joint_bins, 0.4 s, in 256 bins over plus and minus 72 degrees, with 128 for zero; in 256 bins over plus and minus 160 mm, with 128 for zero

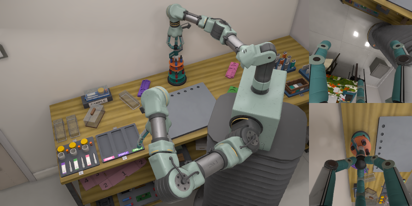R joints 83 53 -64 56 123 -131 -53, 559 -521 281, 0 0 -100, -20 98 0, 22, tips 0 -19 146, 17 9 146, -16 10 146. L joints 129 62 -91 120 -110 139 -79, 338 301 464, 0 0 -100, 0 -100 0, 142, tips 0 82 147, 71 -41 147, -71 -41 147. Torso joints 427. Base. Camera 30 933 1429, 30 -61 -73, -93 -36 -8

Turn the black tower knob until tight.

134 129 114 128 131 136 206 13 128 128 128 128 128 128 129 127 127 128 128 128 128 128 128 128 255 128 128 128 128 128 128 128 128 128 128 128 128 128
